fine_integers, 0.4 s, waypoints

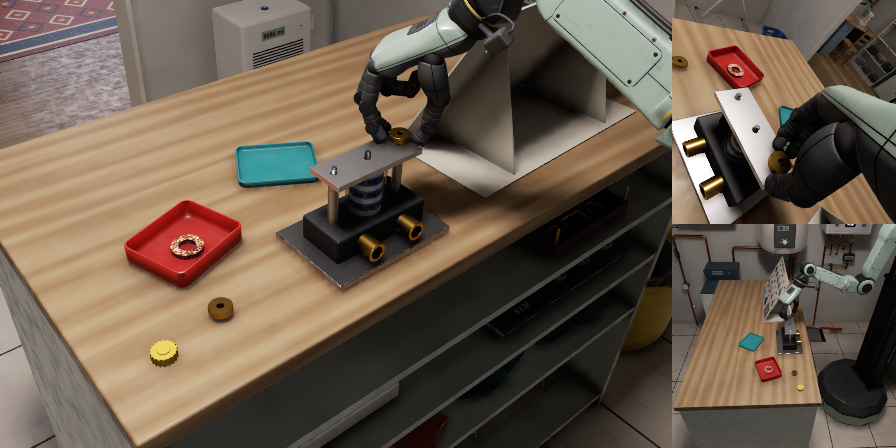R 603 -26 148, 0 -1 -100, 95 30 0, 31, tips 19 31 149, 31 81 150, 8 81 150, -13 48 79. Camera 208 685 628, 45 -64 -62, -81 -58 2
60303,-2570,14818,18532,25322,-131,3122,1944,3068,14871,3104,8095,15031,813,8106,14980,-1340,4837,7907

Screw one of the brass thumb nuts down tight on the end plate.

60222,-2594,14779,10183,29764,-89,2788,1943,3268,14872,3104,7694,15031,813,7908,14981,-1342,4834,7921
